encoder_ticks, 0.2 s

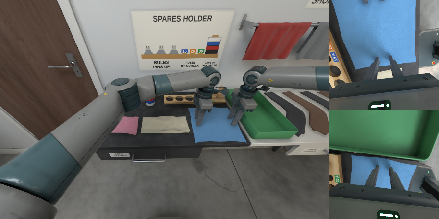R joints 109 52 -122 100 -81 71 -48, 607 -366 823, 0 1 -100, -100 -1 0, 36. L joints 85 -9 -86 67 84 -92 -14, 605 -180 822, 0 1 -100, -100 -1 0, 36. Torso joints 594. Base. Head 0 42. Camera 140 -3 1325, 74 0 -67, 0 -100 0
3291,2641,656,3184,1128,2858,1506,36,3015,1943,1065,2807,2999,998,1889,36,594,0,0,2048,2049,2527

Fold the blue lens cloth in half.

3289,2640,656,3184,1127,2857,1507,36,3014,1944,1064,2807,2999,999,1888,36,594,0,0,2048,2049,2527
